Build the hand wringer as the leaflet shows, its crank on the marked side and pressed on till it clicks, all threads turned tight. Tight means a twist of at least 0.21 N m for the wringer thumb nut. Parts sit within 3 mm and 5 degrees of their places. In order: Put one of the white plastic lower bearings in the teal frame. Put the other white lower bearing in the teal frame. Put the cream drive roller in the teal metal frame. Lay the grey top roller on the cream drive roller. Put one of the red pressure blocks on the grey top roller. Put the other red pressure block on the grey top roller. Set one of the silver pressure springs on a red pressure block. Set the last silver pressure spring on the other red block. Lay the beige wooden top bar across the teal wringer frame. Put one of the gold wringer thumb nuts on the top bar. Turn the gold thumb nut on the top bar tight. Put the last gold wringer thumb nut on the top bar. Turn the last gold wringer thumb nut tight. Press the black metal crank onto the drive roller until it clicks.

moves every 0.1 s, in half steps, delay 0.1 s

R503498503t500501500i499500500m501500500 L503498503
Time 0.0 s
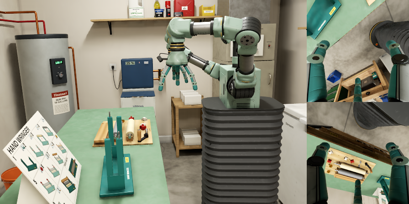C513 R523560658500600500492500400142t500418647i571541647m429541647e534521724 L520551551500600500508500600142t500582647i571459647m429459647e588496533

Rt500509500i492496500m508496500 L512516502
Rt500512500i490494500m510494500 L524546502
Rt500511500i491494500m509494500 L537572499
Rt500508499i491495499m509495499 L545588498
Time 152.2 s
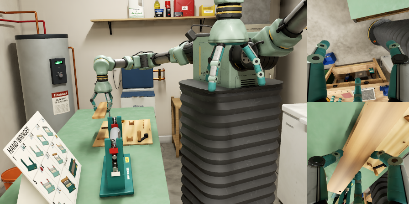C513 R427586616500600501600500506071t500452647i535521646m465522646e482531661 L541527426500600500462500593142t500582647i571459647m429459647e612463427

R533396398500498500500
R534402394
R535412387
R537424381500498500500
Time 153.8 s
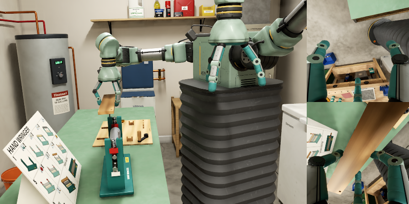C513 R450563539500600501599500510071t500452647i535521646m465522646e455521609 L541527426500600500462500593142t500582647i571459647m429459647e612463427

R540504375
R535510390497498500500
R527520419
R519526448
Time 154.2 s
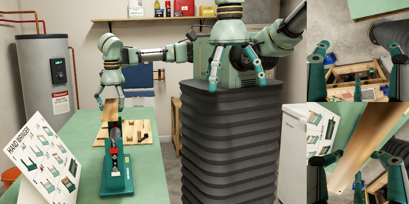C513 R456565519500600501599500511071t500452647i535521646m465522646e455520590 L541527426500600500462500593142t500582647i571459647m429459647e612463427

R510522475
R506514489
hold
hold
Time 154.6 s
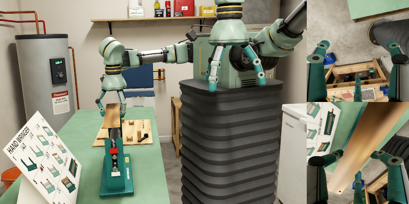C513 R457568514500600500599500512071t500452647i535521646m465522646e456523583 L541527426500600500462500593142t500582647i571459647m429459647e612463427

hold
hold
hold
hold
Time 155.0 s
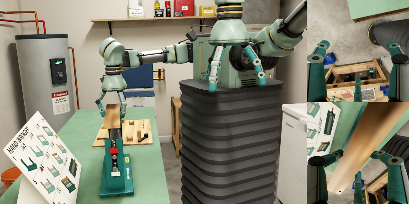C513 R457568514500600500599500512071t500452647i535521646m465522646e456523583 L541527426500600500462500593142t500582647i571459647m429459647e612463427

R501498506
hold
R501498506
hold
R502496504
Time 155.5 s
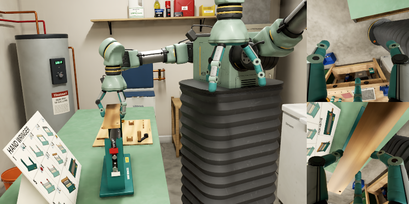C513 R457569514500600500599500512071t500452647i535521646m465522646e456524583 L541527426500600500462500593142t500582647i571459647m429459647e612463427

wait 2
R505504504
R506512505500500503500
R506520505
R503520505
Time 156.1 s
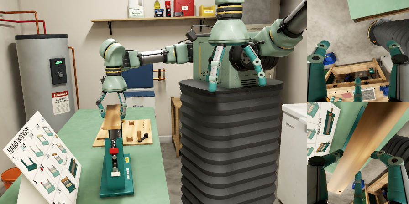C513 R458570514500600500599500512071t500452647i535521646m465522646e456524583 L541527426500600500462500593142t500582647i571459647m429459647e612463427

R502518504
R502514504
R503514503
R503512503
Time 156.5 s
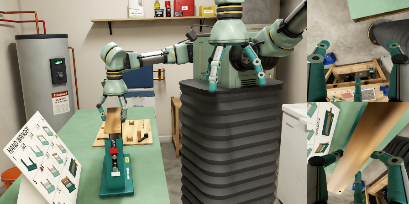C513 R458573515499600501599501512071t500452647i535521646m465522646e456527584 L541527426500600500462500593142t500582647i571459647m429459647e612463427

R503508503
hold
R500500503
hold
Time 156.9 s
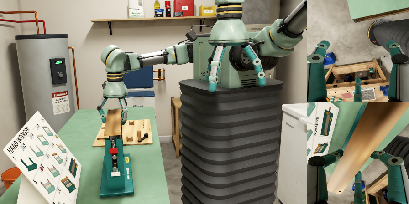C513 R458575514499600501599501512071t500452647i535521646m465522646e456528584 L541527426500600500462500593142t500582647i571459647m429459647e612463427

hold
hold
hold
hold
hold
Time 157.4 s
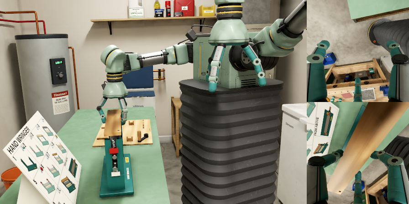C513 R458575514499600501599501512071t500452647i535521646m465522646e456528584 L541527426500600500462500593142t500582647i571459647m429459647e612463427

hold
hold
hold
hold
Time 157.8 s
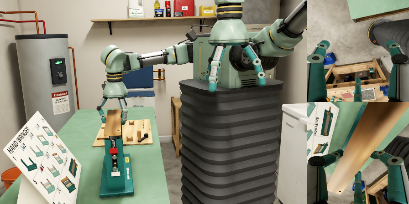C513 R458575515499600501599501512071t500452647i535521646m465522646e456528584 L541527426500600500462500593142t500582647i571459647m429459647e612463427

hold
hold
hold
R503504503
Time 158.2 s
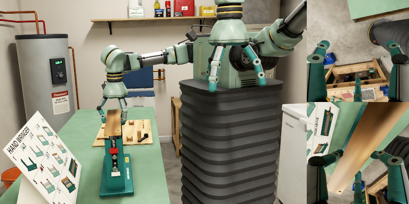C513 R458575515499600501599501512071t500452647i535521646m465522646e456528584 L541527426500600500462500593142t500582647i571459647m429459647e612463427

R503514503
R503520503
R502520504e501508498
R502514504e500502500
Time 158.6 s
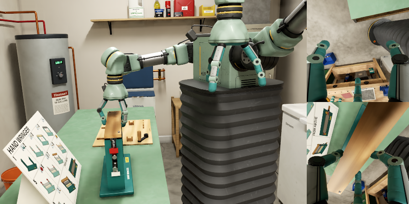C513 R458577514499600500599501512071t500452647i535521646m465522646e456529584 L541527426500600500462500593142t500582647i571459647m429459647e612463427

R500510503
hold
hold
hold
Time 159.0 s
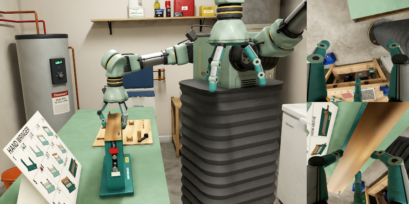C513 R458579514499600501599501512071t500452647i535521646m465522646e456530584 L541527426500600500462500593142t500582647i571459647m429459647e612463427

R502498504
hold
hold
hold
hold
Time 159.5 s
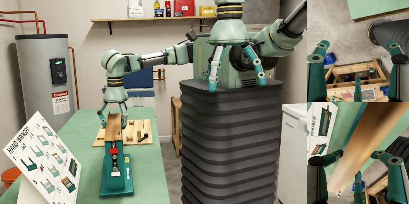C513 R458579514499600500599501512071t500452647i535521646m465522646e456530584 L541527426500600500462500593142t500582647i571459647m429459647e612463427

hold
hold
hold
hold
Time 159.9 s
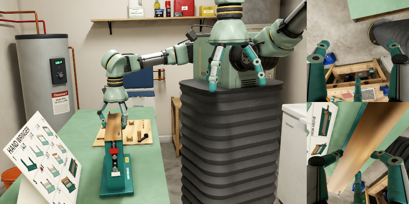C513 R458579514499600500599501512071t500452647i535521646m465521646e456530584 L541527426500600500462500593142t500582647i571459647m429459647e612463427

hold
hold
hold
hold
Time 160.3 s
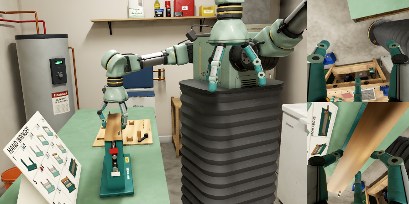C513 R458579515499600500599501512071t500452647i535521646m465521646e456530584 L541527426500600500462500593142t500582647i571459647m429459647e612463427

Rt500511498i498495499m502495499
R500496503t500504500i500497500m501497500
Rt500499500i501500500m499500500
R500494503t500498500i502501500m498501500
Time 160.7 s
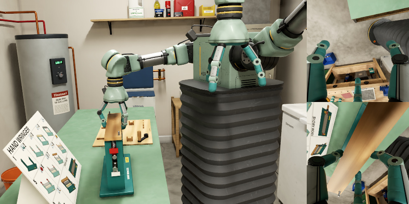C513 R458579515499600500599501512071t500452647i535522646m464522646e456530584 L541527426500600500462500593142t500582647i571459647m429459647e612463427

R503492503t500497500i503501500m497501500
R503488503t500496500i504502500m496502500
R503472503t500494500i509504500m491504500
R500454503t500497499
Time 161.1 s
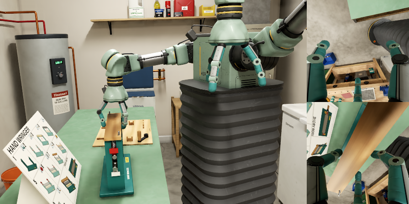C513 R458579515499600500599501512077t500448647i538523646m462523646e456529584 L541527426500600500462500593142t500582647i571459647m429459647e612463427

R500436503t500500499
R500428503t500505500i495497500m504497500
R503434503500498497500t500513500i489494500m510493500
R503446503t500513500i489494500m510493500
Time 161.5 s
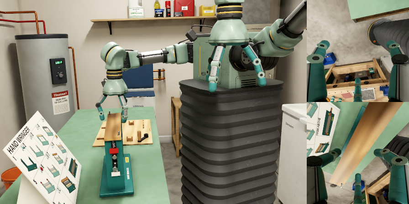C513 R458571514499600500599501512088t500447646i544526646m456526646e456524584 L541527426500600500462500593142t500582647i571459647m429459647e612463427

R503464503t500512500i490494500m510494500
Rt500512500i490494500m510494500
Rt500508500i495496500m506497500
Rt500503499i496497499m505498499
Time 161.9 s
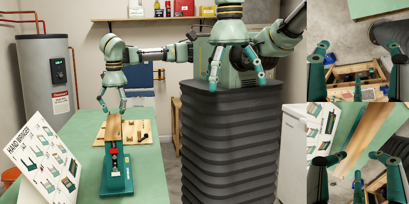C513 R458564514500600500599500513058t500463646i531518646m468518646e456519584 L541527426500600500462500593142t500582647i571459647m429459647e612463427

Rt500502500i498499500m502499500
R502498504t500502500i497499500m503499500
Rt500506499i493496498m507496498
Rt500503500i499499500m502499500
Rt500502500i497498500m503498500 B499495493
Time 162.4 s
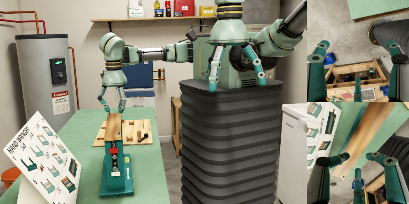C513 R458564514500600500599500513044t500469646i526515646m474515646e456518584 L541527426500600500462500593142t500582647i571459647m429459647e612463427

Rt500499501i502501502m498501502 B496484478
B492470461
B489458446
Rm499500500 B487451436
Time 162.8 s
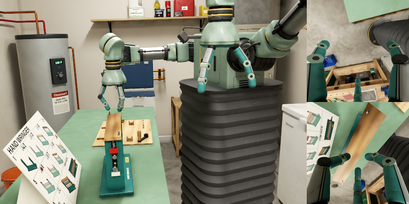C513 R455564530500600501600500505043t500470646i525515647m475515647e458519608 L531528435500600501469499595142t500582647i571459647m429459647e598462436

B486448432
B486450435
B488456443
B491467456
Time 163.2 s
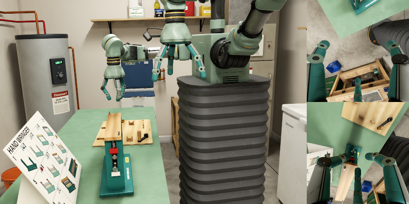C513 R450564579500600500599500486043t500470647i525515647m474515647e468519648 L508526472501600499488501599142t500582647i571459647m429459647e575463454

B494480473
hold
hold
hold
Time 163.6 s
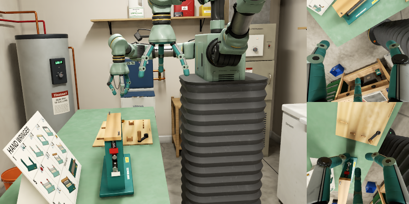C513 R453564594500600500598500480043t500470647i525515647m474515647e473518658 L503527483500600500495500600142t500582647i571459647m429459647e570464460

hold
hold
hold
hold
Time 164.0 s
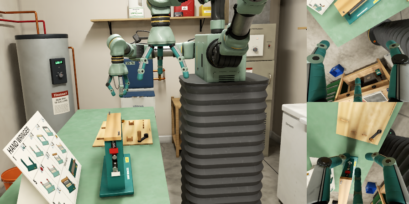C513 R452564592500600501598500480043t500470647i525515647m474515647e473519659 L502527481500600501494500600142t500582647i571459647m429459647e570463460

hold
hold
hold
hold
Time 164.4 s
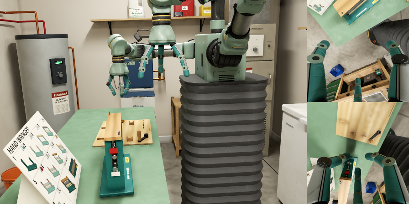C513 R452564592500600500598500480043t500470647i525515647m474515647e473519658 L502527481500600500494500600142t500582647i571459647m429459647e570463460

hold
hold
R500498528500502500500
R497500554500506500500
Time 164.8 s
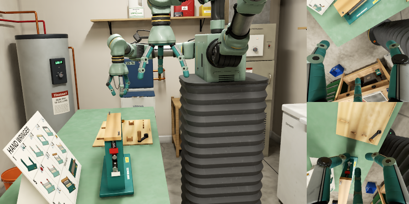C513 R452564592500600501598500480043t500470647i525515647m474515647e473519658 L502527481500600500494500600142t500582647i571459647m429459647e570463460

R491510591500510500500
R489522622500514500500
R485538645500518500500
R485552658500518500500
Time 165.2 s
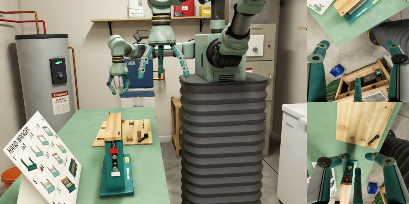C513 R451566603500600501597500476043t500470647i525515647m474515647e475519668 L502527481500600500494500600142t500582647i571459647m429459647e570463460

R484564662500518500500
R484570662499518502500
R485572661500518500500e569546605
R484574660500518500500 L503498500
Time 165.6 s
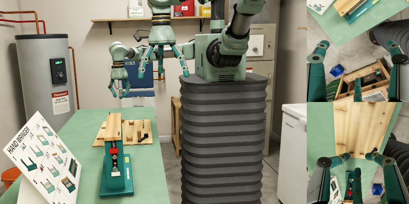C513 R447576630500600500594500465043t500470647i525515647m474515647e486527692 L502527481500600500494500600142t500582647i571459647m429459647e570463460

R484574660500520500500
R484576660502520501500
R484576660502518501500
R484576660502518501500
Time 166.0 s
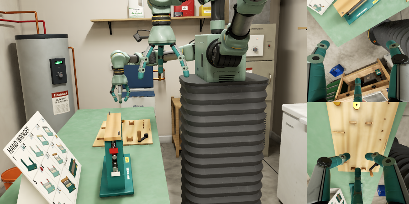C513 R445587651500600500590499457043t500470647i525515647m474515647e495531702 L502527481500600500494500600142t500582647i571459647m429459647e570463460

R485576658499518502500
R486580654499518502500
R488588632502516501500
R491592603502512501500
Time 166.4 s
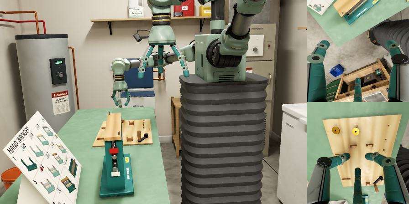C513 R442599676500600499586499448043t500470647i525515647m474515647e504535710 L502527481500600500494500600142t500582647i571459647m429459647e570463460

R497584564502508501500
R499568536
R501546514
R501526506
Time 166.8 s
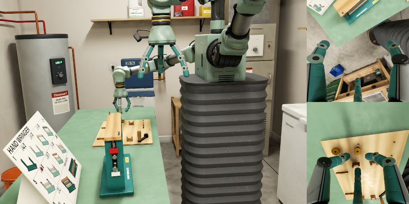C513 R440614689500600499583499444043t500470647i525515647m474515647e507542710 L502527482500600500494500600142t500582647i571459647m429459647e570463460

hold
hold
hold
hold
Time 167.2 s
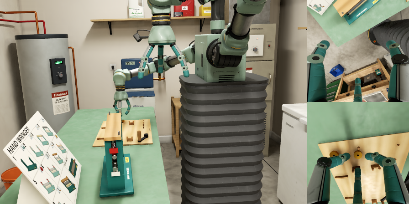C513 R440616690500600500582500443043t500470647i525515647m474515647e507543710 L502527481500600500494500600142t500582647i571459647m429459647e570463460

hold
hold
R503498497
hold
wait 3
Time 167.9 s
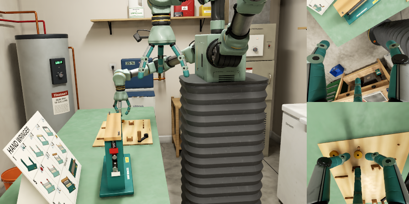C513 R440616689500600500582500443043t500470647i525515647m474515647e507543710 L502527481500600500494500600142t500582647i571459647m429459647e570463460

R503512497
R502528494
R502542494
R501546496
R503542497
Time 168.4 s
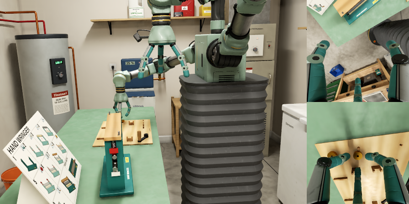C513 R440620689500600500582500443043t500470647i525515647m474515647e506544709 L502527481500600500494500600142t500582647i571459647m429459647e570463460

R503534497t500504500i496498500m504498500
R503524500t500512500i489494500m511494500
R502516501t500512500i489494500m511494500
Rt500509500i496497500
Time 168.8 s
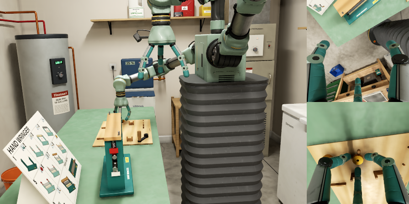C513 R440626688500600500582500443030t500477647i520512647m479512647e506548707 L502527481500600500494500600142t500582647i571459647m429459647e570463460

Rt500503498i495497497m505497497
Rt500506497i489493494m509495495
Rt500509494i485491491m513492492
Rt500506497i490494495m508495496
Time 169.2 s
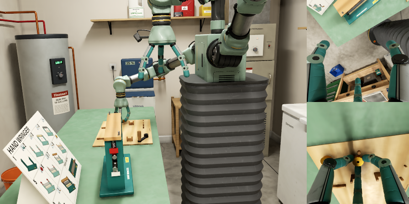C513 R440627688500600500582500443023t500480646i517510647m483510646e506548707 L502527481500600500494500600142t500582647i571459647m429459647e570463460

hold
R503498500i491494496
Rt500507497i490493495m509495495
R503496500t500506498i491494496m508496497
R503484500
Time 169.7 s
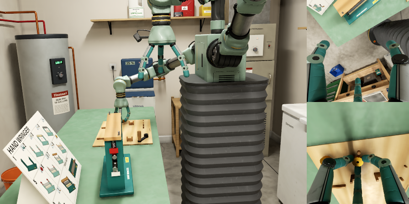C513 R440627688500600500582500443023t500480646i517510646m483509646e506548707 L502527481500600500494500600142t500582647i571459647m429459647e570463460

R503464500
R501420498m508496496
R501380493500494500500
R502364468500474500500
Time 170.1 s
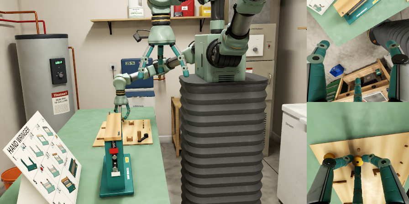C513 R440618688500600500583500444023t500480646i517510646m483509646e506544709 L502527482500600500494500600142t500582647i571459647m429459647e570463460

R505372440500450500500
R508400411500426500500t500508497i490493495m509495496
R507426393501412498500t500509496i489493494m510495495
R506446381501402498500t500507497i492494496m507496497
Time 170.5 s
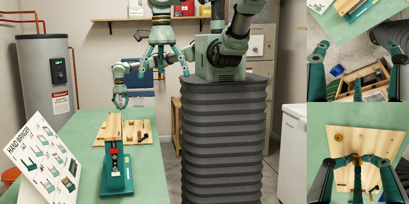C513 R440602679499600500594501467023t500480646i517509646m483509646e505536710 L502527482500600500494500600142t500582647i571459647m429459647e570463460

R506454379501400498500
R506458379498398499500
R507458380498400499500i491494495m508495496
R507458380498398499500
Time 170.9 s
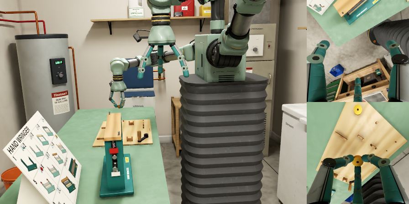C513 R441596661500600500598500520023t500480646i517509646m483509646e498532705 L502527481500600500494500600142t500582647i571459647m429459647e570463460

R507458380500398500500
R507458380500398500500i492494496m508496496
R507460380499400502500t500508497i491493496m509495496
R507460380497400500500t500509496i489493495m510495495
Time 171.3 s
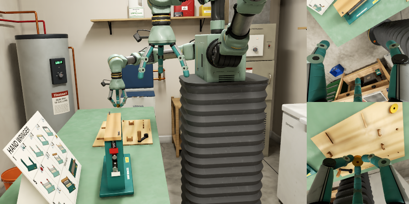C513 R442590642500600500573500568023t500480646i517509646m483509646e489527696 L502527481500600500494500600142t500582647i571459647m429459647e570463460

R507458380497400500500t500510496i487492494m511494495
R506458381500398500500
R506458381500398500500e452464404
R506458381500398500500e455466399
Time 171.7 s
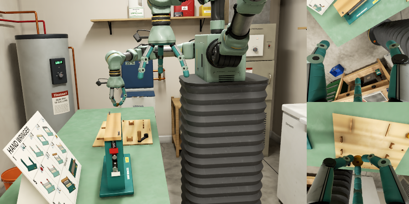C513 R442584623500600500528500596022t500480646i517509646m484509646e482521684 L502527481500600500494500600142t500582647i571459647m429459647e570463460

R507458380499400502500
R507458380499400502500
R506460381499400502500
R506460381500398500500t500509496i489492494m510494495
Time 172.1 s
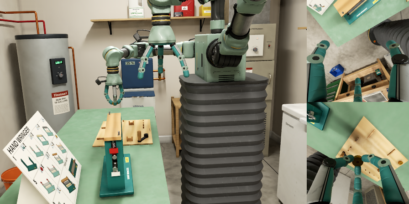C513 R443578604500600500474500597022t500480646i517509646m484509646e475516669 L502527481500600500494500600142t500582647i571459647m429459647e570463460

R506460381500398500500t500510495i488491493m511493494
R506458381500398500500
R509458381499398502500
R509458381499398502500t500510496
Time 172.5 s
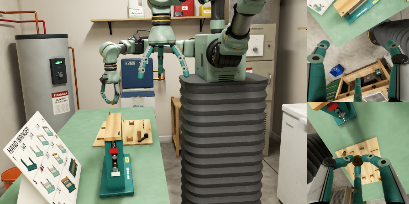C513 R444571583500600500423500564022t500480646i517509646m484509646e472507648 L502527481500600500494500600142t500582647i571459647m429459647e570463460

R509458381499398502500
R508460383499398502500
R506464384500400500500e521482370
R506474391500406500500t500509496i490493495m508495496
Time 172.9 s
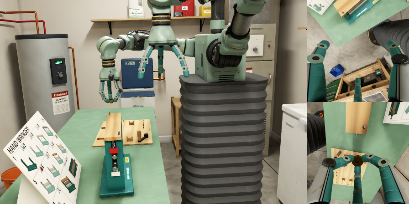C513 R444565564500600500401500515022t500480646i517509646m484509646e473502629 L502527481500600500494500600142t500582647i571459647m429459647e570463460

R507488403500416500500t500510496i489492494m510494495
R506502423499432502500t500509496i490493495m508495496
R506512445499450502500t500507497i492494496m506496497
R505514468499468502500
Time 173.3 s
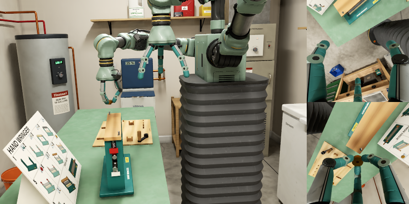C513 R445565550500600500403500475022t500480646i517509646m483509646e477502614 L502527481500600500494500600142t500582647i571459647m429459647e570463460

R503510484
R502504494m507496497
R503500500500496500500
hold
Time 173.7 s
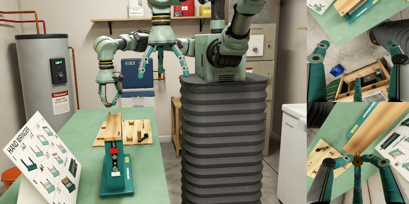C513 R445566548500600500405500468023t500480646i517509646m483509646e478503611 L502527481500600500494500600142t500582647i571459647m429459647e570463460

hold
hold
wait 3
R503498505
R505498507
